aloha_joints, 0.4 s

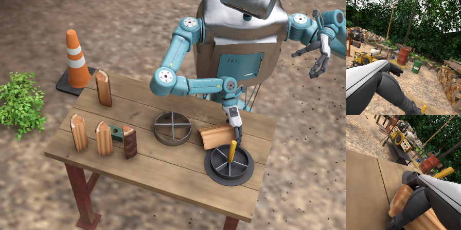R joints 102 31 -107 131 36 -83 96, 463 -72 797, 5 -3 -100, 98 21 5, 96, tips 15 -8 124, 21 109 122, 4 109 124. L joints 98 51 -27 133 75 -87 109, 465 137 1208, 31 -82 -49, -95 -29 -11, 96, tips 15 12 123, 21 -106 124, 4 -106 125. Torso joints 178. Base. Camera 1598 -474 2391, -61 7 -79, 8 100 3
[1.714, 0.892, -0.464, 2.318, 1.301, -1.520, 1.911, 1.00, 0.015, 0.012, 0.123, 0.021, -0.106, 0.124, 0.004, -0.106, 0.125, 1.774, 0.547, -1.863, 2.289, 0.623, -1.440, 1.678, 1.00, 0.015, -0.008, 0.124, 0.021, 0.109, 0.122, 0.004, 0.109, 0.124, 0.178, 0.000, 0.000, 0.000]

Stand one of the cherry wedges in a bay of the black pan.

[1.715, 0.892, -0.464, 2.319, 1.301, -1.521, 1.911, 1.00, 0.015, 0.012, 0.123, 0.021, -0.106, 0.124, 0.004, -0.106, 0.125, 1.772, 0.614, -1.830, 2.320, 0.625, -1.374, 1.682, 0.91, 0.015, 0.016, 0.127, 0.020, 0.086, 0.127, 0.004, 0.098, 0.124, 0.178, 0.000, 0.000, 0.000]
